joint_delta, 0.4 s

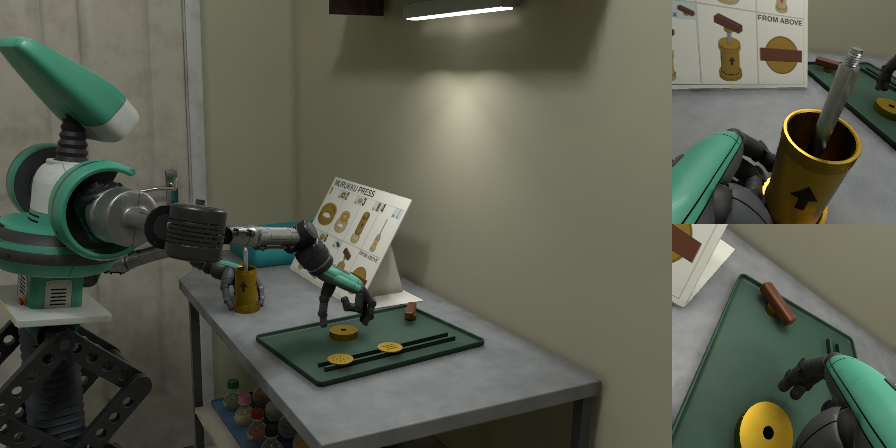R joints 119 84 -123 116 -127 58 -115, 496 -387 892, -1 0 -100, 94 -34 0, 75, tips 15 2 124, 24 92 125, 6 92 125, -10 40 66, -21 39 60. L joints 26 27 -47 119 34 -52 61, 413 -91 864, -15 -71 -68, -98 21 0, 39, tips 13 -9 124, 15 -82 125, 6 -45 63, -10 -43 56, -22 -42 51. Torso joints 237. Base. Camera -367 -1594 1424, 56 80 -21, 82 -57 0

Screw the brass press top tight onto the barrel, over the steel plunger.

R473490491489473473526473t500512500i500489500m500489500r500500499l500500500 L499500500500498502499485t501476497i502524496m500500500r500500500l500500500 B500500500
